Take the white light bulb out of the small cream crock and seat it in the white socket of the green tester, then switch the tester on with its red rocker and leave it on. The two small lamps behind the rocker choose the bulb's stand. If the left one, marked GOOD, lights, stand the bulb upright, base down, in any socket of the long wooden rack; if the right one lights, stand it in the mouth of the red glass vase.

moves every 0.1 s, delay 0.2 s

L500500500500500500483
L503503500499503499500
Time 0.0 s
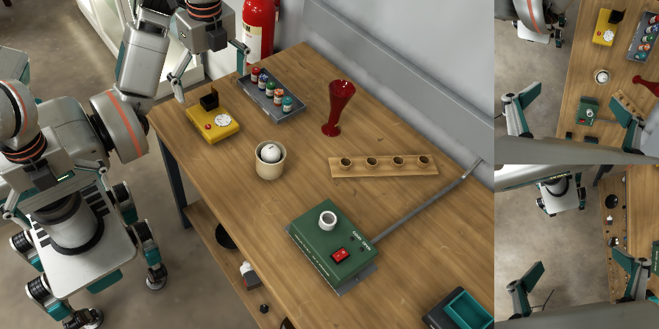C554 R414664345500600500583500556144e345634314 L482645410500600500583500556144e449625473

L508508500498508498465
L516520503496515499500
L526535507494522501475
L533551510491525505500e546550531
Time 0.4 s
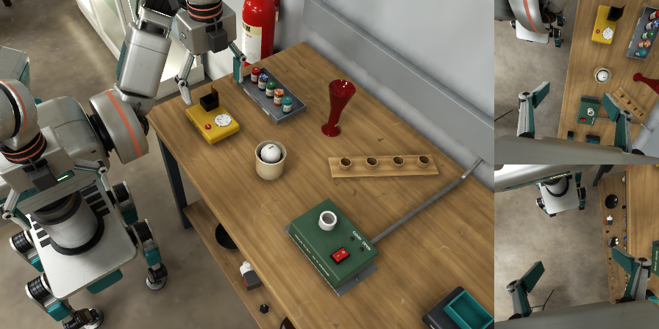C554 R414664345500600500583500556144e345634314 L483646410501600499585500552109e451626474

L537564512488525510479e544556534
L538571510485523512500e545566533
L537575506483521513479e547576529
L537577498481520512500e551587522
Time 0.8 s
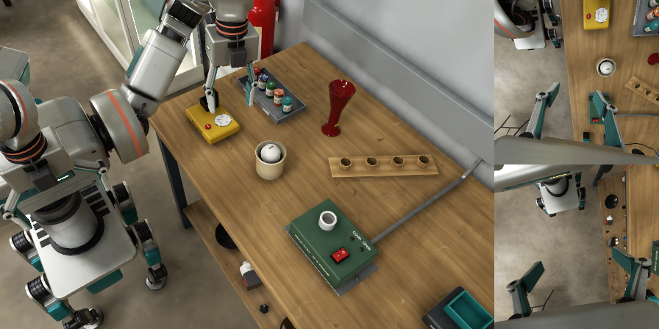C554 R414664345500600500583500556144e345634314 L495664414491599487596512525075e467644485

L537577489479518511500
L536571482480516509500
L532562479482512505500
L528550488485507499500e508543508
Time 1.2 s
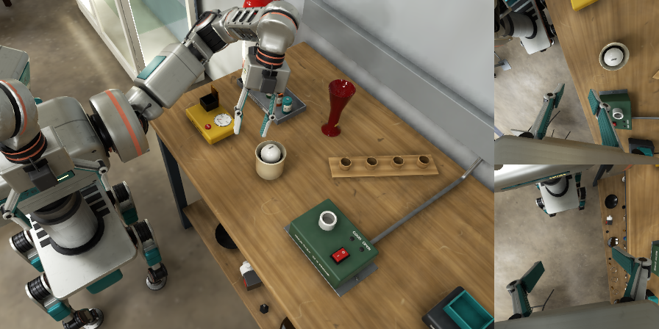C554 R414664345500600500583500556144e344634314 L506686413476593471596526504058e479665491

L523539503488501493500e483517524
L520529524492495487500
L518521545498489481500
L516517554502486478500
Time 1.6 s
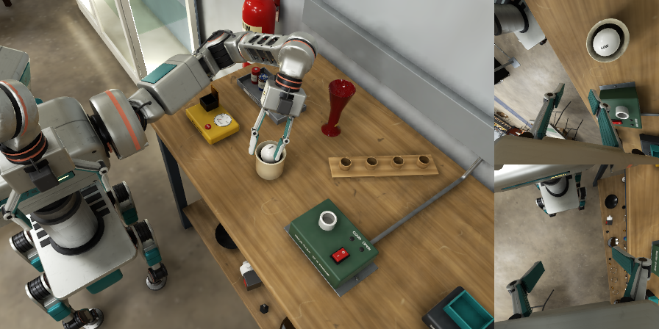C554 R414664345500600500583500556144e345634314 L515701410474587458596525492058e484682493

L511518549505488481500
L507520534505492487500
L504520517
L502517506
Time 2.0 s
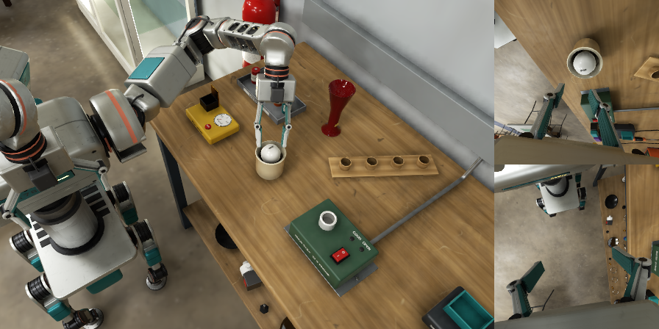C554 R414664345500600500583500556144e345634314 L519708426500591458600503505058e464680509

L500511501
hold
hold
hold
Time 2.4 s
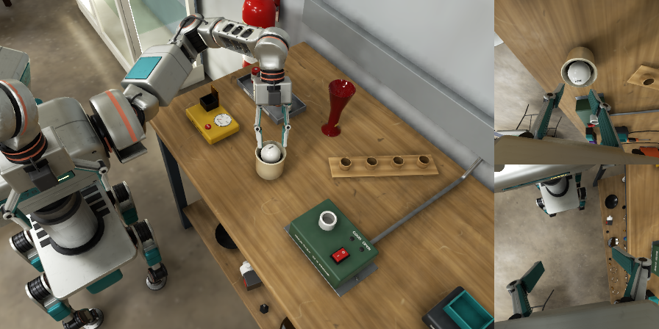C554 R414664345500600500583500556144e345634314 L520712428503591459600500507058e462681511

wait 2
L500502500500500502500
L500504500500500504500
L500509501499500509500
L500514501499500512500
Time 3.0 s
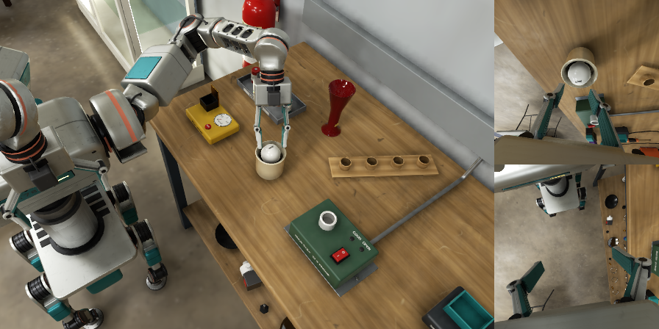C554 R414664345500600500583500556144e345634314 L520713428502591459600500507058e462681511

L500518501499500511500
L500520500499500508500e508507497
L500520500
L500517500500500502500
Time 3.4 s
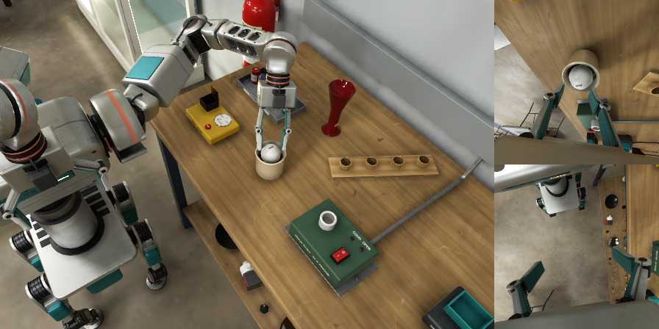C554 R414664345500600500583500556144e345634314 L520716428493591459599511507058e464681509

L499512500
hold
hold
L500501500500500500486
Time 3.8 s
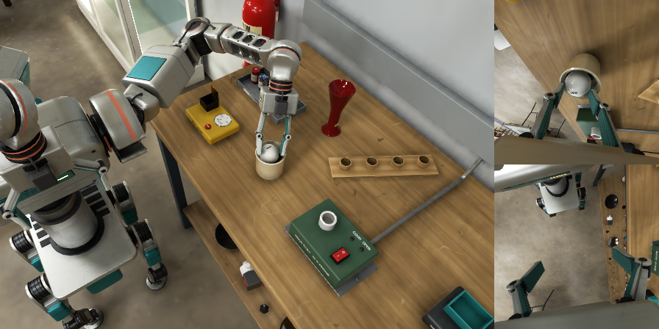C554 R414664345500600500583500556144e345634314 L520722428489590458599515507058e465683509

hold
hold
hold
hold
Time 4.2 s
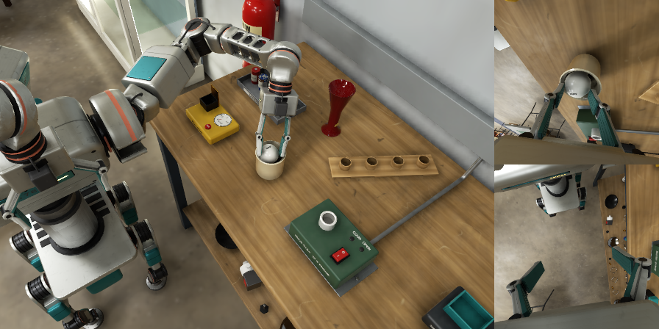C554 R414664345500600500583500556144e345634314 L519722428489590458599515507055e465683509

hold
L500495500
L500487500
L500473500
L500461500
L500452500e508487491
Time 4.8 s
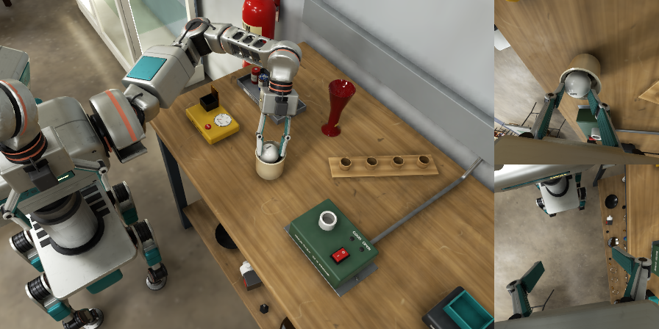C554 R414664345500600500583500556144e345634314 L520720428489590458599515507055e465682509

L502447498
L506447490
L512452481
L520464468499496501500
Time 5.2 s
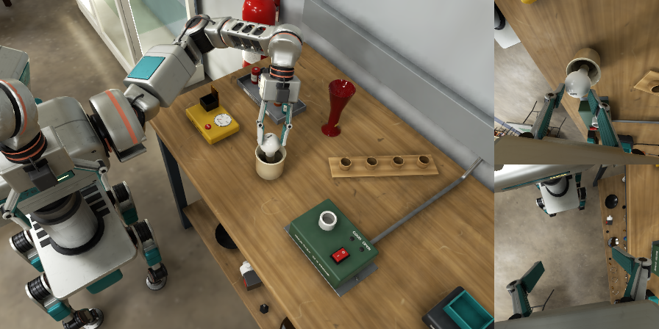C554 R414664345500600500583500556144e345634314 L520708428490590459599515507055e467678507

L528476457499492501500
L531487453499489501500e539504463
L531494453499490501500e535505464
L530498455498490501500e528499467
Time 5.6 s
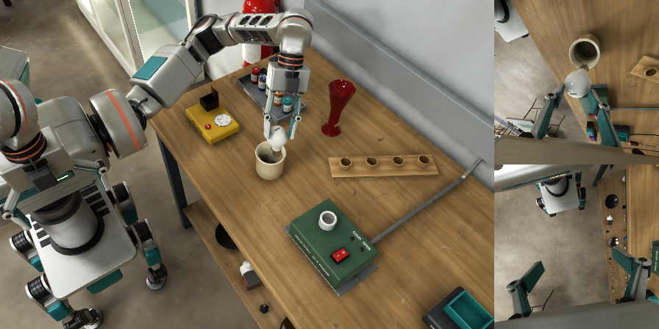C554 R414664345500600500583500556144e345634314 L525695420490591459598515510055e476673498

L530499456498491501500e518485469
L530500456498491500500e511473469
L532499452498491500500e507463464
L535499447498490500500e509463455
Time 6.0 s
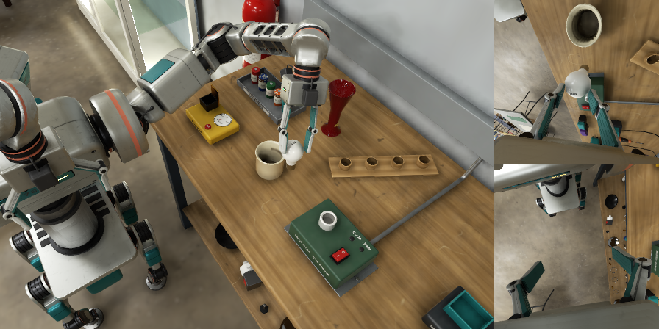C554 R414664345500600500583500556144e345634314 L535693404493590458596517521055e486669484

L537499443498490500500
L539499440498489500500
L536501443498489500500
L532504451498491500500
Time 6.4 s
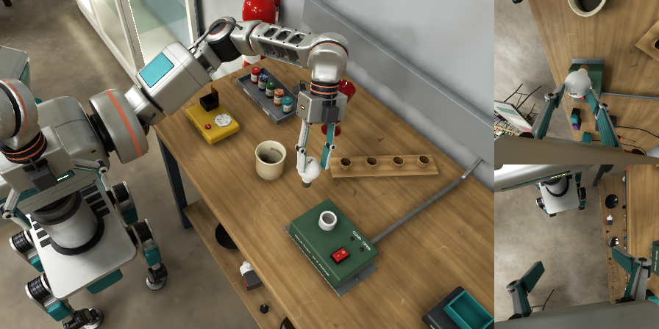C554 R414664345500600500583500556144e345634314 L546692388496590457594519530055e489658468

L524508463499493500500
L516512476
L510512486
L504507493499499499500
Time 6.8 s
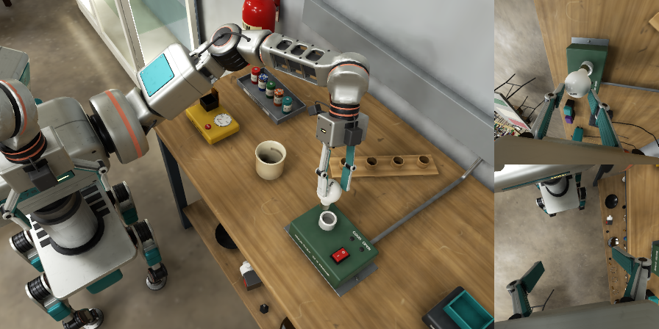C554 R414664345500600500583500556144e345634314 L555694374499590456590520538055e493654454

hold
hold
L501501500
hold
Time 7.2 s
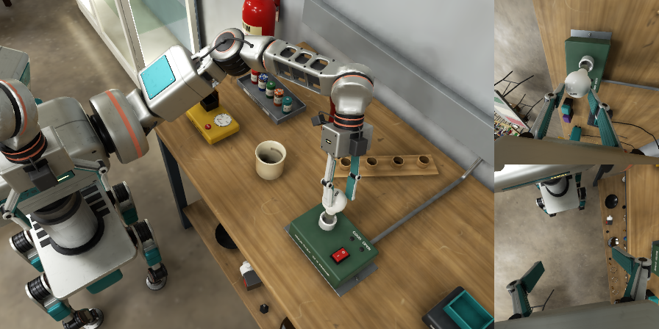C554 R414664345500600500583500556144e345634314 L557696371500589455590519539055e493655453

hold
hold
hold
L500505500
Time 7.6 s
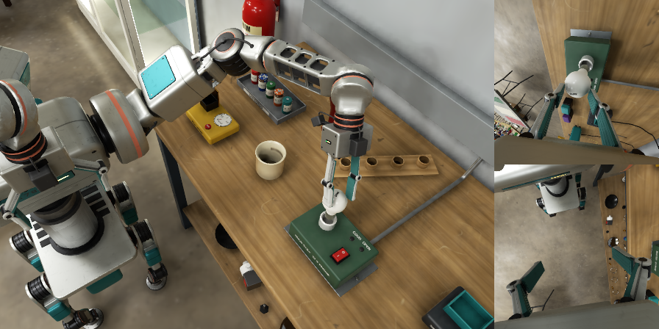C554 R414664345500600500583500556144e345634314 L557696371501589455590519539055e493655454

L500511500
L500517500
L499521500
L500521500
L499519500
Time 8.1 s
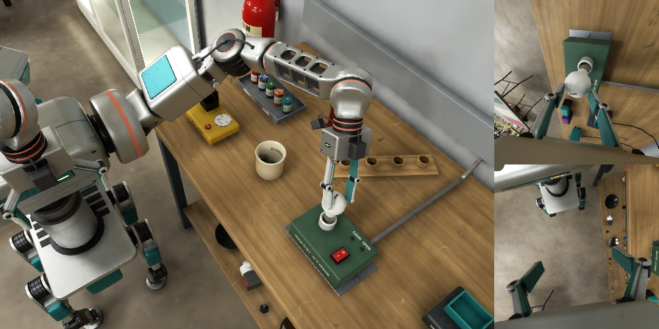C554 R414664345500600500583500556144e345634314 L557700371501589455590519539055e494656454

L500512500
hold
hold
hold
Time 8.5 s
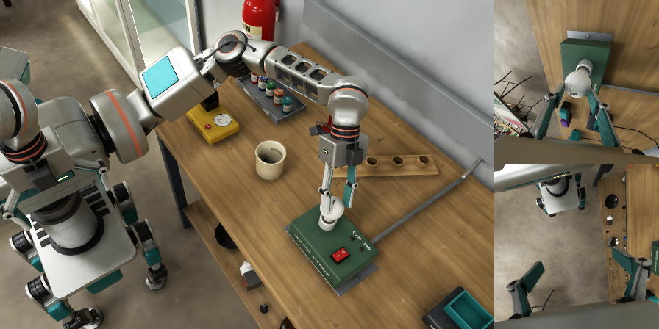C554 R414664345500600500583500556144e345634314 L557705371501589455590519539055e495659457

hold
L500504500501500500512
hold
hold
hold
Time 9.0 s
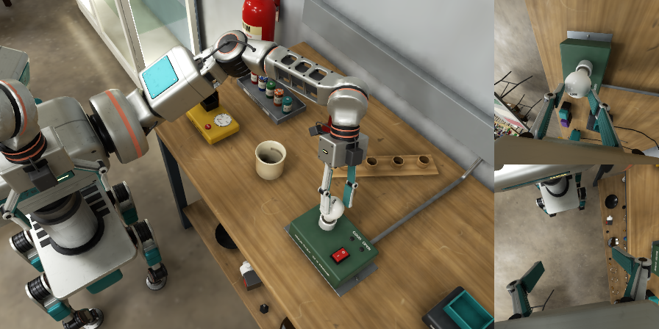C554 R414664345500600500583500556144e345634314 L557706371501590455590519540067e495659457

L500495501
L500491500
L501482497
L500472492
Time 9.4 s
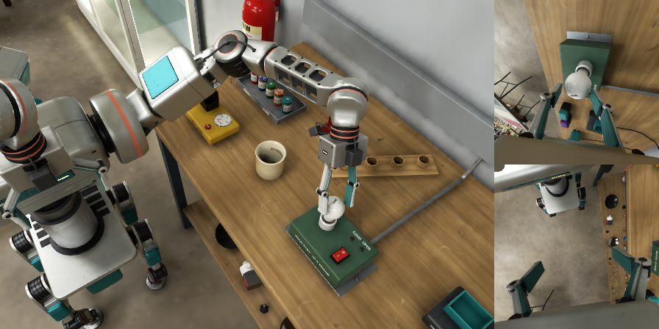C554 R414664345500600500583500556144e345634314 L557705371501590455590519539067e494659456

L500470481501500498469e497485476
L501479465503500493500
L502495450505500489460
L502509440506500486460
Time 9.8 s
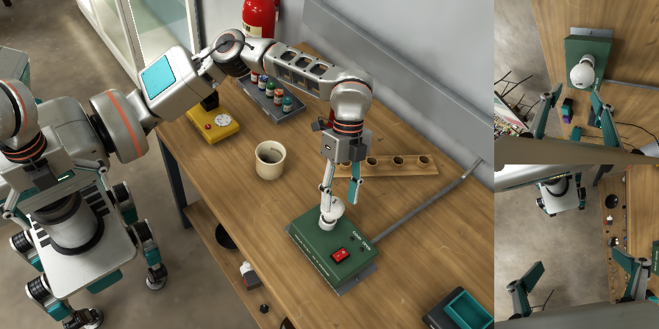C554 R414664345500600500583500556144e345634314 L557697368502590456590518540067e494655453

L502523442506500487460
L501540453504500491475
L501553469
L500559483e512521501
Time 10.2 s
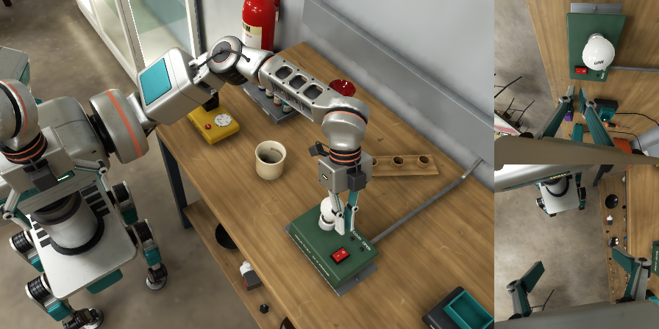C554 R414664345500600500583500556144e345634314 L558702349514592463592502540000e493651437

L500555493499500499500e512521508
L500545498
L500535500
L500527500
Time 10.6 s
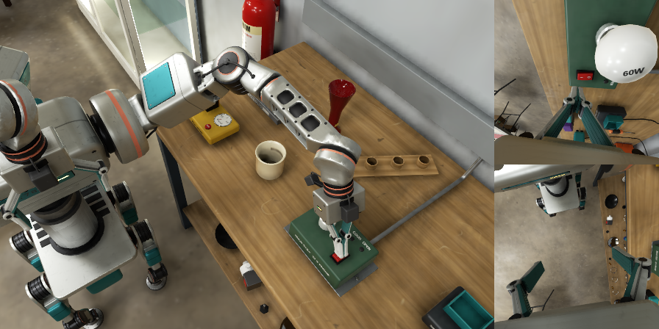C554 R414664345500600500583500556144e344634314 L558719345516592463592500540000e497657436

L500519500
hold
L500506501
hold
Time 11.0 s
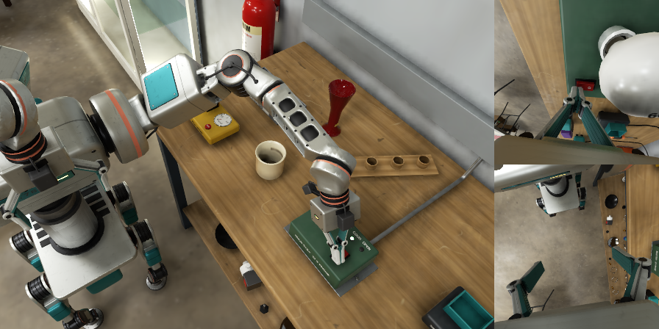C554 R414664345500600500583500556144e344634314 L558725345516591463592500540000e498659437

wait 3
L500499501500500501510
L500492501500500501529
L500477501
L501460501500500500540
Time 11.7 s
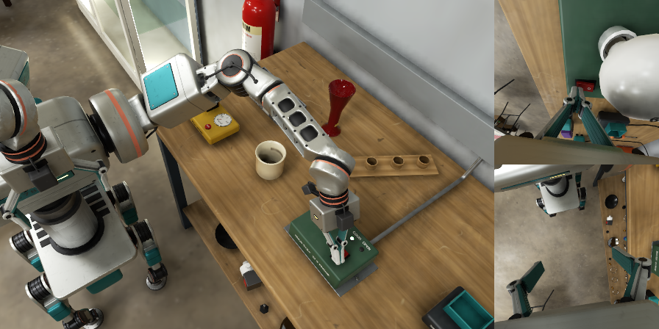C554 R414664345500600500583500556144e345634314 L558725345517591463592500540000e498659437

L500445501500500500532
L499437505500500500531
L498439517
L497447532e488484521
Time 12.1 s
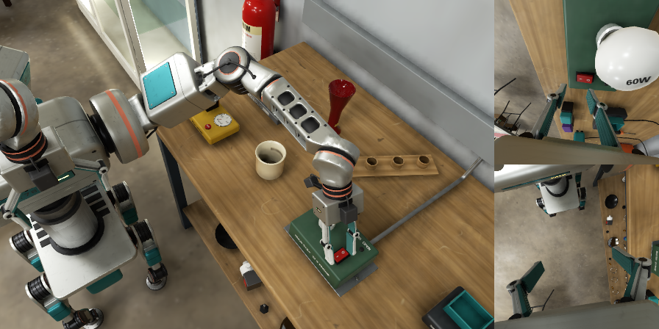C554 R414664345500600500583500556144e345634314 L558716345516591462592500540057e496655437

L495461548e490491539
L494476558e492498551
L494494559501500500500e494506554
L494509552
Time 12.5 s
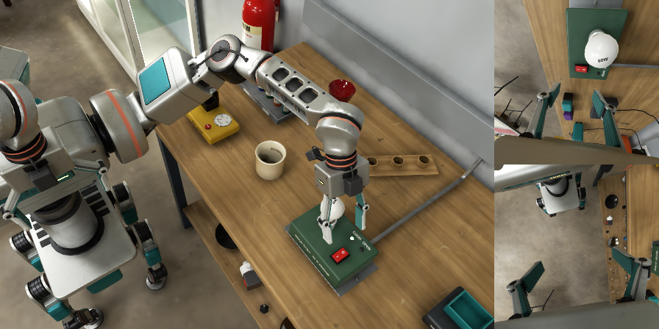C554 R414664345500600500583500556144e345634314 L557697355516591462592500540075e491650446

L496525535
L497535519
L499534508
L499527503
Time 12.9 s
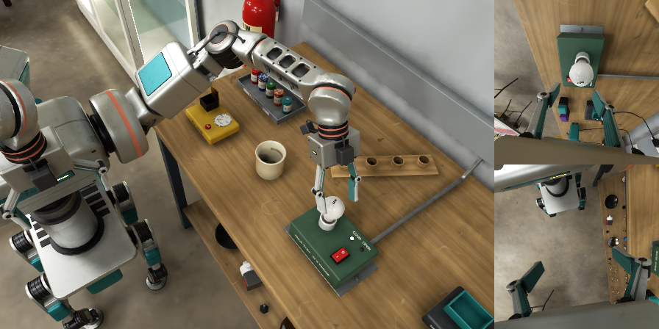C554 R414664345500600500583500556144e345634314 L555700370517591462591500540075e491654459

L499516501
L499509500
hold
L500502500500500500479
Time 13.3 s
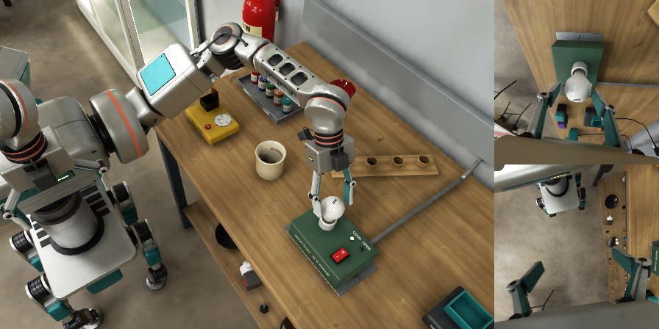C554 R414664345500600500583500556144e345634314 L555708372516591463592500540075e492657462

L500501500
hold
hold
hold
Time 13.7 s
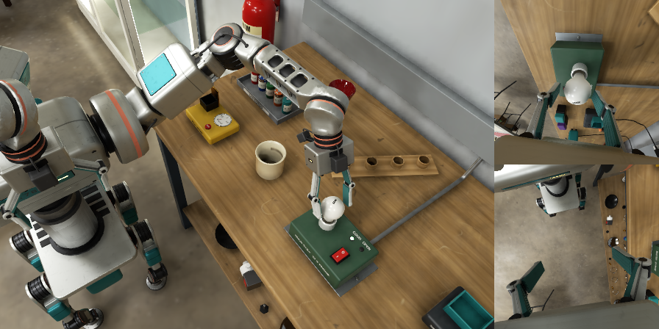C554 R414664345500600500583500556144e345634314 L555708372517591463592500540060e492657462

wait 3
L500494500
L501486500
L502472503
L504463509500499500500
L509469522500497500500
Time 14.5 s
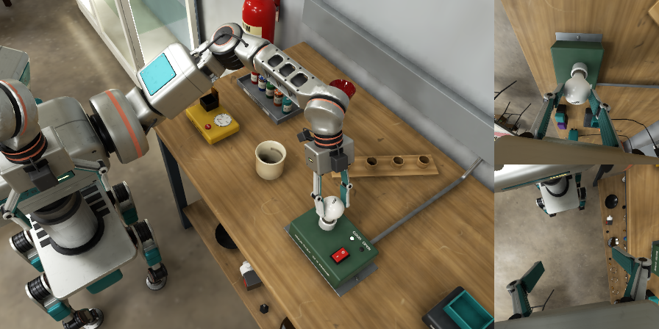C554 R414664345500600500583500556144e345634314 L555706372516591463592500540058e491656461

L515483537500493500500
L521499551500491500500e497513527
L525511560500489500500
L526517564500489500500
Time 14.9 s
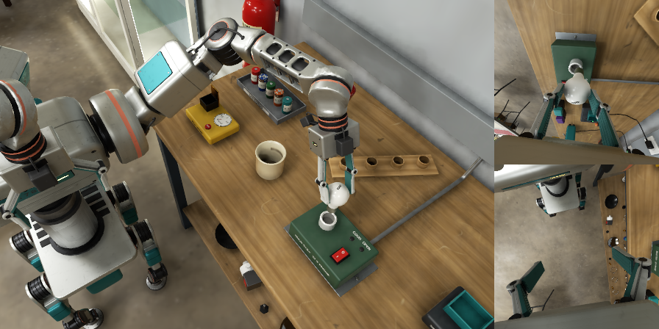C554 R414664345500600500583500556144e345634314 L558697379518591463590500544058e489654465

L527520566501488500500
L527521567501488500500
L527521567501488500500
L527521567501488501500
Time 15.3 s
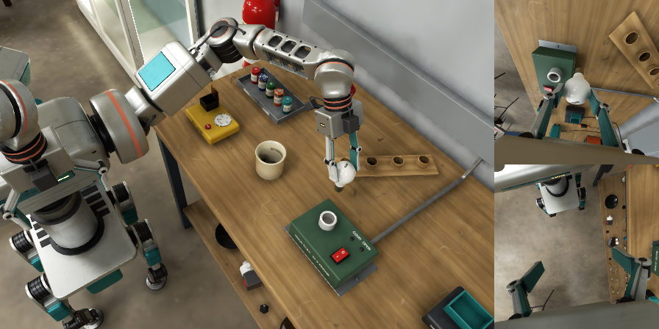C554 R414664345500600500583500556144e345634314 L566702399522591465584500554058e488662476

L526521566501489501500
L523521558502490500500
L519520547502491500500
L513520532
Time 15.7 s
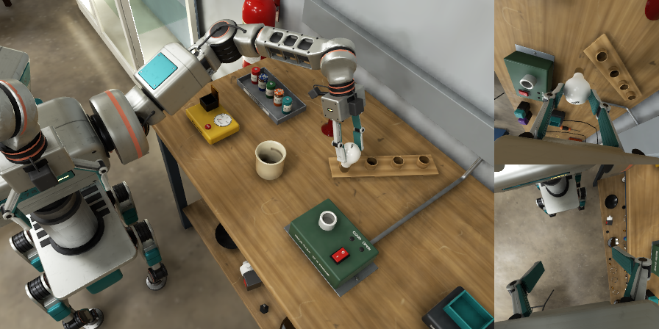C554 R414664345500600500583500556144e345634314 L575708420526591468577501564058e487668483

L508518520
L504513510
hold
hold
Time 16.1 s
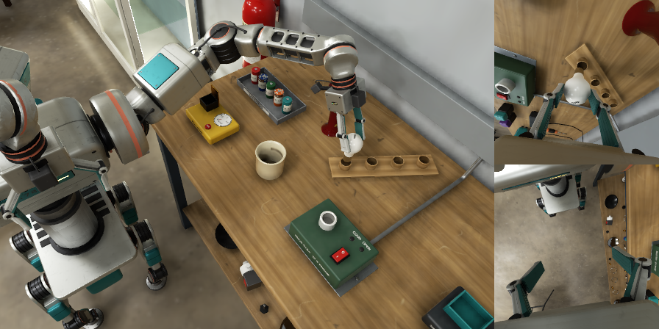C554 R414664345500600500583500556144e345634314 L579715430528591471572500569058e486671485

hold
L500501500
hold
hold
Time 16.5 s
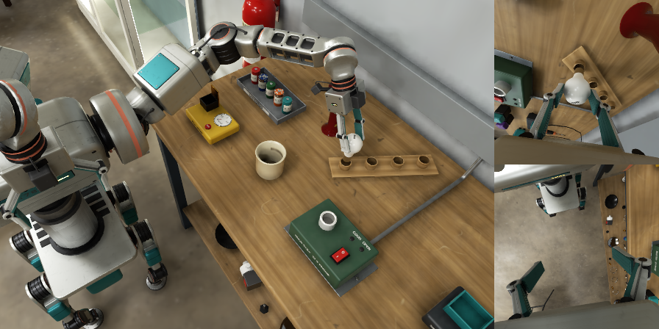C554 R414664345500600500583500556144e345634314 L579716431528592471572500569058e486671486

hold
L500505500
L500510500
L500517500
L500520500
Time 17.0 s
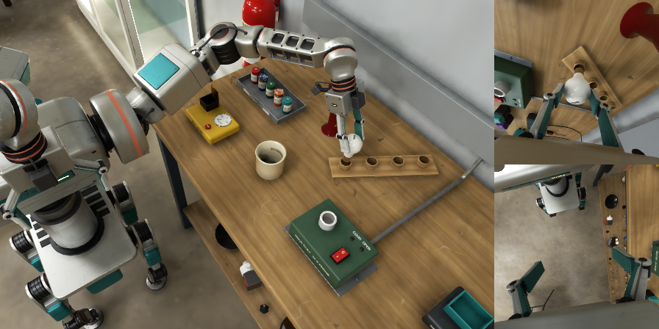C554 R414664345500600500583500556144e345634314 L579717431528592471572500569058e486672486

L500520500e501513505
L500517499
L500512499
hold
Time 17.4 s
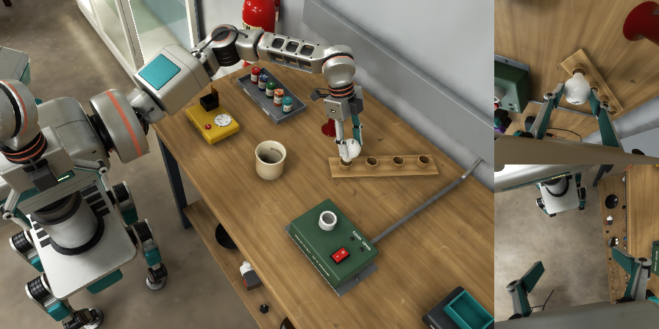C554 R414664345500600500583500556144e345634314 L579722431528591471572500569058e486674487

hold
hold
L500504500500500501512
hold
hold
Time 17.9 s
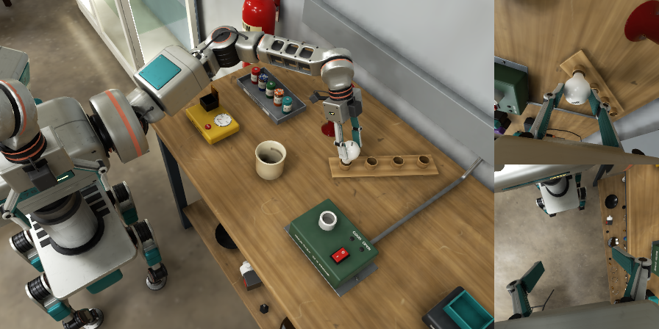C554 R414664345500600500583500556144e345634314 L579724430528591471572500569058e486676488

hold
L500499500
L500493500
L500487500500500500509
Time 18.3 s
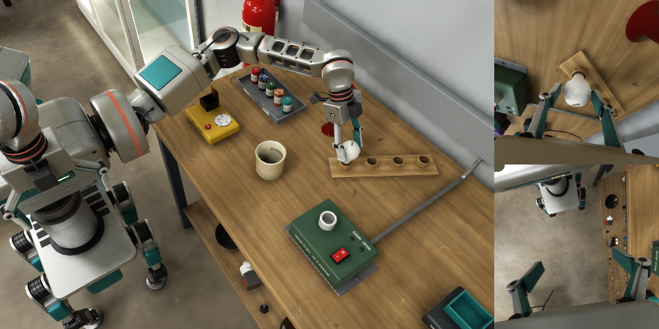C554 R414664345500600500583500556144e345634314 L579725430528592471572500569070e487677488

L501475500
L499461501500500500513
L495450505
L489444511500500500527
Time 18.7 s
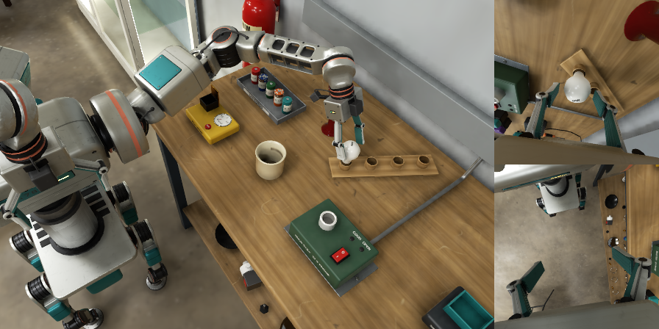C554 R414664345500600500583500556144e345634314 L579720430528592471572500569083e487674486

L479447521
L470454530500500499532
L466463535
L467470535500500500513
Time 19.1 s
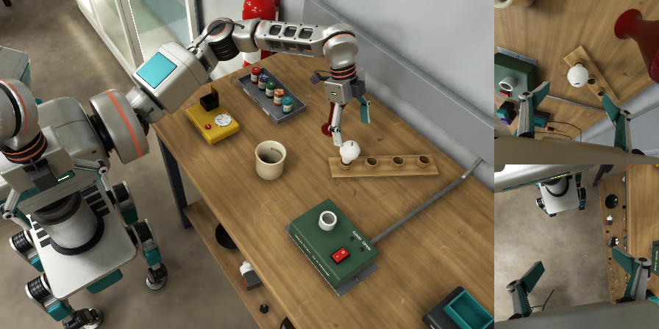C554 R414664345500600500583500556144e345634314 L575704435528592471572500569123e481665488

L473479528
L481486520
L489492512500500501500
hold
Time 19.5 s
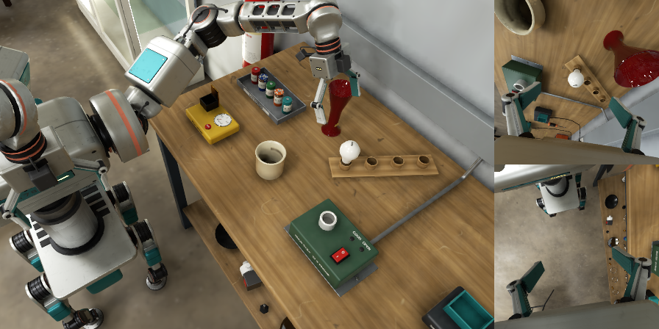C554 R414664345500600500583500556144e345634314 L566694444529591471572499569144e472661495

hold
hold
hold
L500500500
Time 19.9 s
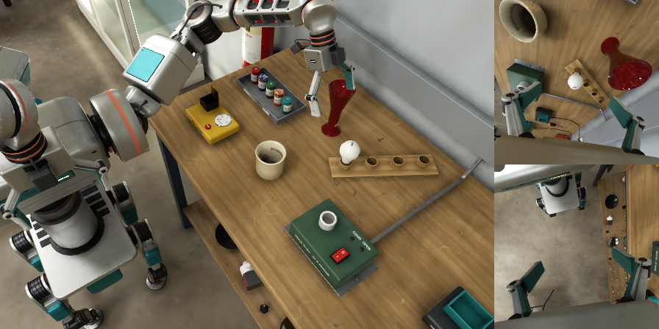C554 R414664345500600500583500556144e345634314 L564693447528591470572500569144e471661495

hold
hold
hold
hold
